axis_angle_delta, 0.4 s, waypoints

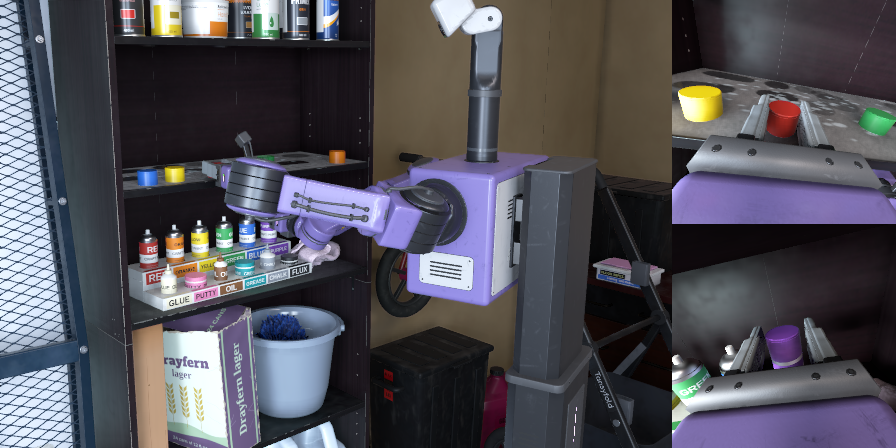R 705 -153 1025, 95 -29 12, -29 -96 0, 55. L 641 120 1175, 95 -29 7, -29 -96 0, 41. Base. Camera -499 1412 1422, 52 -83 -22, -85 -53 0

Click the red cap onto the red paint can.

right position: -0.3 0.1 0.1; rotation: 1.00 0.00 -0.05 0.1
left position: -0.2 0.1 0.4; rotation: 0.02 0.01 1.00 0.5; gripper: 2.9
